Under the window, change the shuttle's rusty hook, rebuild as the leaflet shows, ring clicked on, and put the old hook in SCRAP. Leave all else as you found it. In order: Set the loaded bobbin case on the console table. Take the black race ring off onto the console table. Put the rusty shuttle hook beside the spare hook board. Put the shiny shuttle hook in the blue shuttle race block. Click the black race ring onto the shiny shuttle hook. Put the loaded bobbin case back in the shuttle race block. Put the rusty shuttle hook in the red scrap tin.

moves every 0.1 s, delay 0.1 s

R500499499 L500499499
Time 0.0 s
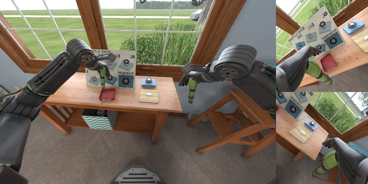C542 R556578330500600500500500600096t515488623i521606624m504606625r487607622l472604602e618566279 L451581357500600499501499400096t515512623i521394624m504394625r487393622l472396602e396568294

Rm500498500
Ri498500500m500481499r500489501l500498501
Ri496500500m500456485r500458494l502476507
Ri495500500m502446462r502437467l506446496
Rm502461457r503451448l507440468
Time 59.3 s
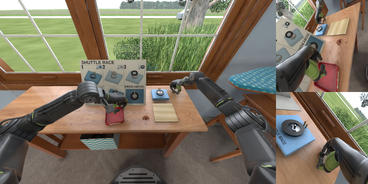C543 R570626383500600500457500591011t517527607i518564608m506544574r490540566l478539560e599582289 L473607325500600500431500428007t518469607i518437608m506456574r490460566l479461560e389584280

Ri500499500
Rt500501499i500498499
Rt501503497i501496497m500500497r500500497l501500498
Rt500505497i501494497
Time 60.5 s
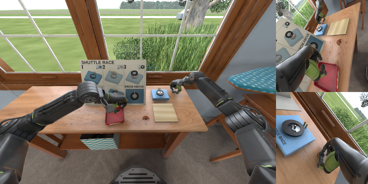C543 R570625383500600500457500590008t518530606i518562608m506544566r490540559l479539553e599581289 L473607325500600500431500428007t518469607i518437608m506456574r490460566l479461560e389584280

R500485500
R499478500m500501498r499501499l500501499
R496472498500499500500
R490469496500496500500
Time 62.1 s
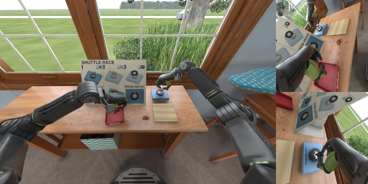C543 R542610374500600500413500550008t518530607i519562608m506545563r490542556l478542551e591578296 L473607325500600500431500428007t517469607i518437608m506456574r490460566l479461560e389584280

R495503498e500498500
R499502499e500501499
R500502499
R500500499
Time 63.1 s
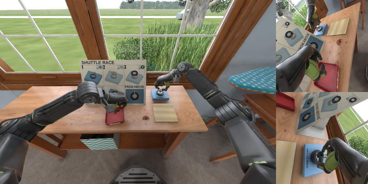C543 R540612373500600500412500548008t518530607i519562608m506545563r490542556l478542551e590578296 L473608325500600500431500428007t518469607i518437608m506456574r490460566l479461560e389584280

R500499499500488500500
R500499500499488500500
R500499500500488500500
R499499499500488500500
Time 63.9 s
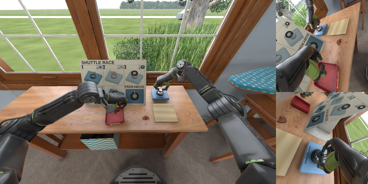C543 R540613373501600500403501523008t518530607i519562608m506545563r490542556l478542551e584575300 L473608325500600500431500428007t518469607i518437608m506456574r490460566l479461560e389584280

R500505499
R500505499
R500505499
R500504499
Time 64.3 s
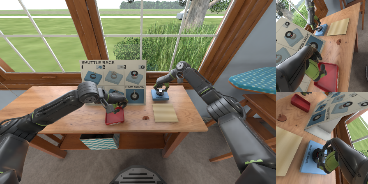C543 R540616373501600500403501523008t518530607i519562608m506545563r490542556l478542551e583577300 L473608325500600500431500428007t518469607i518437608m506456574r490460566l479461560e389584280

R500503499
hold
hold
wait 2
Rt500503498i500496498
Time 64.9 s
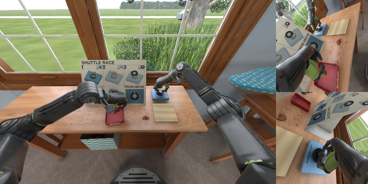C543 R540616373501600500403501523009t518530607i519562608m506545563r490542556l478542551e583577300 L473608325500600500431500428007t518469607i518437608m506456574r490460566l479461560e389584280

R500500499t499500500i500499500
Rt500498500i500502500
Rt500495502i500504500
Rt499491500i499511500m500499503r500499502l500499501
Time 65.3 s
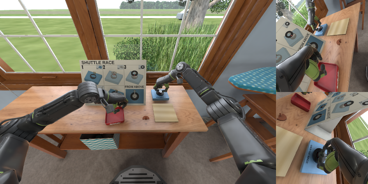C543 R540617373501600500403501523010t517529607i518563608m506545563r490542556l478542551e583577300 L473608325500600500431500428007t518469607i518437608m506456574r490460566l479461560e389584280

Rm500499506r500497503l501497503
Rt500497498i499505499m500500506r500499506l501498505
Rm500500506r500500504
R500500499m500500505r500499503l500500502
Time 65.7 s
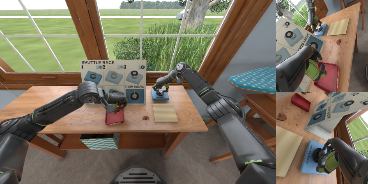C543 R540617373501600500403501523022t517521607i517572608m506544569r490540561l479539555e583577300 L473608325500600500431500428007t518469607i518437608m506456574r490460566l479461560e389584280

R500501499t500501500r500500502l500500502
Rm500500502r500500502
R500500499r500500502l500500502
Rt500505500i500495501m500500501r500500503l500500502
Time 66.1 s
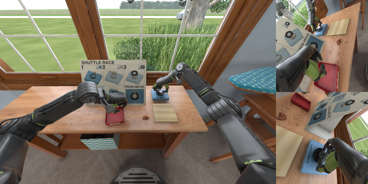C543 R540617373501600500403501523021t517522607i517572607m506544574r490540564l478539557e583578300 L473608325500600500431500428007t517469607i518437608m506456574r490460566l479461560e389584280

hold
Ri500495500
Rt500502500i501495500
Ri501495500
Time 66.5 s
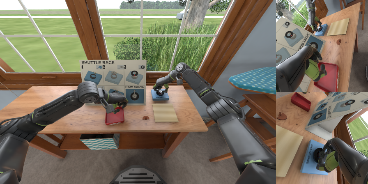C543 R540618373501600500403501523014t517527607i517567608m506544574r490540566l478539559e583578300 L473608325500600500431500428007t518469607i518437608m506456574r490460566l479461560e389584280

Rt500502500i500495500
Rt500503500i500495500
Rt500500499i500499499
Rt500502499i500497498m500500499r500500499
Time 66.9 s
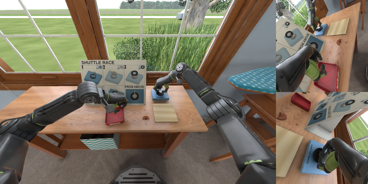C543 R540618373501600500403501523010t517528607i518562609m506544574r490540566l478539559e583578300 L473608325500600500431500428007t518469607i518437608m506456574r490460566l479461560e389584280

Rt501504498i501495497m500500497r500500497l501500497
Rt501506498i501494497
Rt500504498m500500497r500500497
Rt500505498i502492497m500500497r500500497l501501498
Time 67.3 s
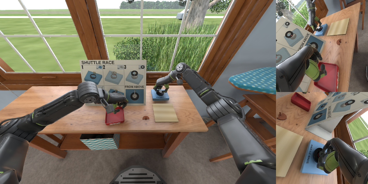C543 R540618373501600500403501523008t518529606i518562608m506544571r490540563l479539557e583578300 L473608325500600500431500428007t517469607i518437608m506456574r490460566l479461560e389584280

Rm500500497r500500497l501501498
Rm500500497r500500497l500501498
hold
R501499498500502501500m500500497r500501497l500500498
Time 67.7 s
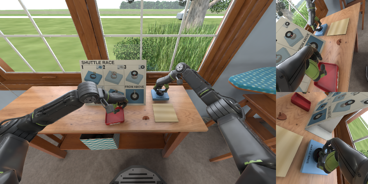C543 R540618373501600500403501523008t518530606i519562609m506544567r490540560l479540554e583578300 L473608325500600500431500428007t518469607i518437608m506456574r490460566l479461560e389584280

R501498498500505501500
R501498499500506501500m500500497l500501498
R501499499500506501500
R500500499499505501500m500501498r499501499l500501499
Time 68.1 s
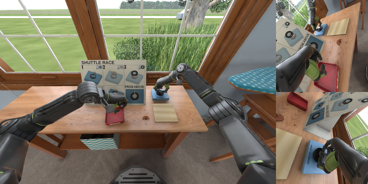C543 R540617373500600500404500529008t518530606i519562609m506544564r490541558l479541552e585579299 L473608325500600500431500428007t518469607i518437608m506456574r490460566l479461560e389584280

R500500499498502501500
R500500500497501501500
R500501500496500501500r500501499
hold
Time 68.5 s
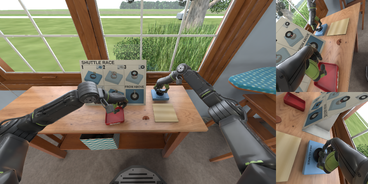C543 R540618373498600496406500533008t518530606i519562609m506545563r490542557l478541551e585579298 L473608325500600500431500428007t517469607i518437608m506456574r490460566l479461560e389584280

R500500499499500500500
hold
hold
R500499499501500500500
R500498499502502500500
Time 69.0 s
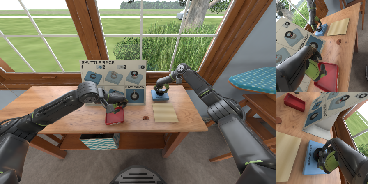C543 R540618373498600495406500533008t518530606i519562609m506545563r490542556l478541551e584578299 L473608325500600500431500428007t517469607i518437608m506456574r490460566l479461560e389584280

R501498499501505500500
R501498499501508500500
R500499499501506500500
hold
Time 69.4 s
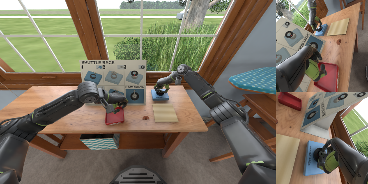C543 R540618373498600497409499540008t518530606i519562609m506545563r490542556l478541551e587580297 L473608325500600500431500428007t518469607i518437608m506456574r490460566l479461560e389584280

hold
R500499499
hold
hold
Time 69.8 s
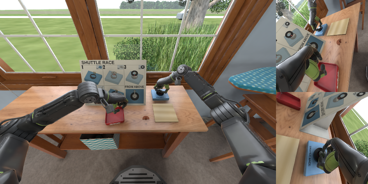C543 R540618373498600497409499541008t518530606i519562609m506545563r490542556l478541551e587580297 L473608325500600500431500428007t518469607i518437608m506456574r490460566l479461560e389584280

hold
R500500499499500500500
R500500500t499504498i500491495r500501499
R500500500499500500500
R500500499499500500500
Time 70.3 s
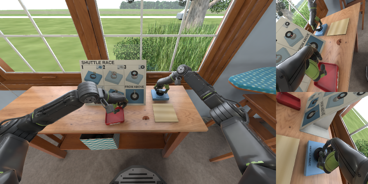C543 R540618373498600496409500541008t518530606i518562609m506545563r490542556l478541551e587580297 L473608325500600500431500428007t518469607i518437608m506456574r490460566l479461560e389584280

hold
Rt500503499i502493497
Rt500501500i501498499
Rt500499500i500501500
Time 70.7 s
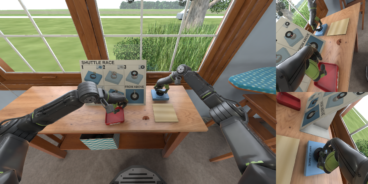C543 R540618373498600495409500541008t518530607i518562609m506545563r490543556l478541551e586580298 L473608325500600500431500428007t518469607i518437608m506456574r490460566l479461560e389584280

Rt500497500i499503500
Rt500495500i499505500
Rt499490500i499511499m500499505r500498504l500499502
R500499500t499494500i499511499m500499506r500499504l500498505
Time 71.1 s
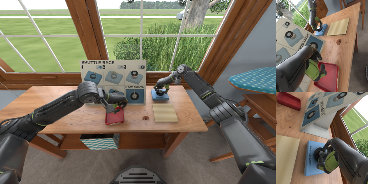C543 R540618373498600495409500541013t518527607i518564608m506545563r490543556l478541551e586580298 L473608325500600500431500428007t517469607i518437608m506456574r490460566l479461560e389584280

Rt499498499i499509499m500500506r500498507l500499504
Ri499504500m500500506
Rt500502500i500498500m500500505r500499505l501499504
Rt500504499i501494499m500500502r500500501l501499502
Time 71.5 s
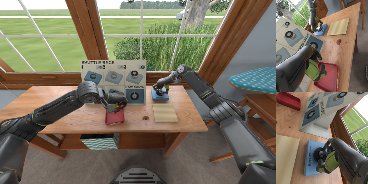C543 R540618373498600495409500541023t517522606i516576607m506544570r490540563l478540556e586580298 L473608325500600500431500428007t518469607i518437608m506456574r490460566l479461560e389584280

Rt500506499i501491499m500500497r500501498l501500499
Ri501494499r500500497
R500498499t500497501i500501501m500500502r500500502l500500502 L502500499
R500494499r500499503l500499503 L511503499500501500500
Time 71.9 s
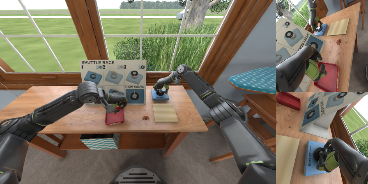C543 R540618373498600495409500541014t517527605i517568606m506544570r490541562l479539556e586580298 L473608325500600500431500428007t517469607i518437608m506456574r490460566l479461560e389584280

R500489499i499504501r500500502l500500502 L523506499
R501482499r500500501l500500501 L536511499500502500500
R502478497t499495500i499506500 L546514498500503500500
R504476489500504500500t498488509i498515513 L551516498501503500500
